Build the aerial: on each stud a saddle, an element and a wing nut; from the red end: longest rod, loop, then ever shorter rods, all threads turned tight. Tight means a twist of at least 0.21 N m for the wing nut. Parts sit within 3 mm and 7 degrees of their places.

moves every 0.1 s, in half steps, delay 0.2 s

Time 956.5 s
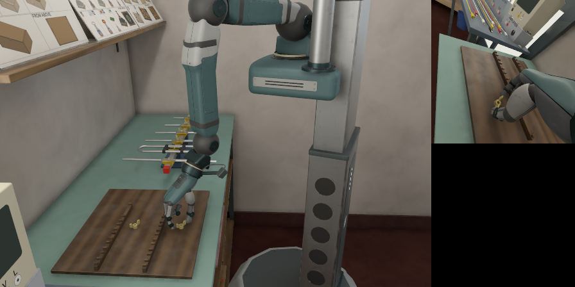C523 R471648461503600495418500442018t516524624i515571625m506544574e495507487

Rt500499500i500501500
Rt500503499i501497499m500500499
Rt500507498i501493498m500500497
Rt500510498i501490498
Rm500500497
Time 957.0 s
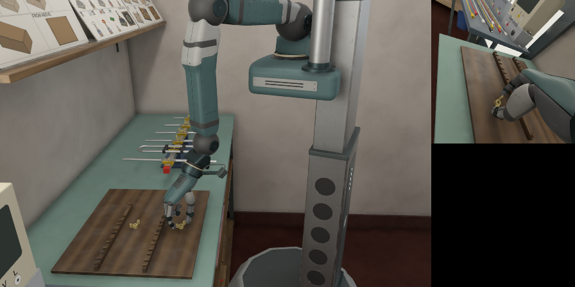C523 R471648461503600495418500442016t515525624i516569625m506544573e495507487

R500494500m500500497
R500484500t501509498m500500497
R500464500m500500497
R501438502m500500497
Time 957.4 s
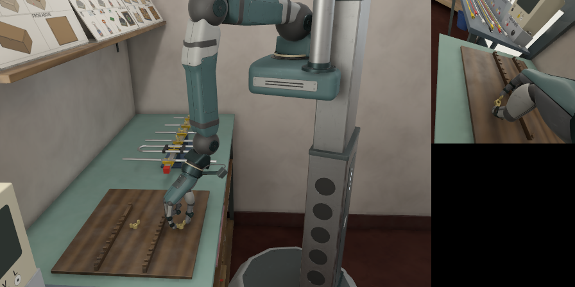C523 R470647461503600495418500442015t515526624i516568625m507544570e495506487

R497422519500504500500
R492422554500512500500m500500497
R486438591500520500500
R481458616500526500500
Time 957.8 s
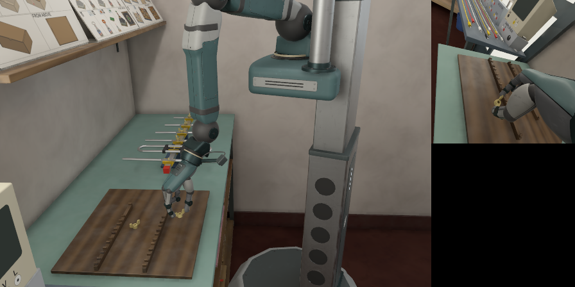C523 R470634463502600495417499444015t515526624i515568625m507544566e496492492

R478478629502530499500m500501498
R478488635502534499500
R477492639500536500500
R477494639500538500500
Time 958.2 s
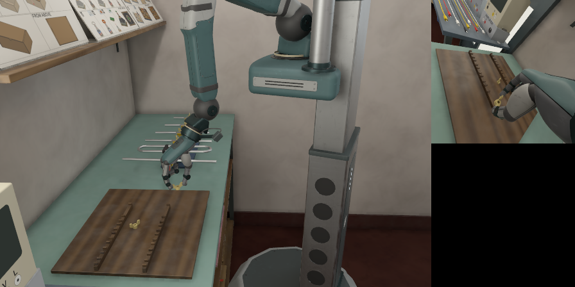C523 R466626490502600495407499463016t515526624i515568625m507545563e490485507

R478494641502538499500
R478496641502538499500
R478496641502538499500
R478496641500540500500
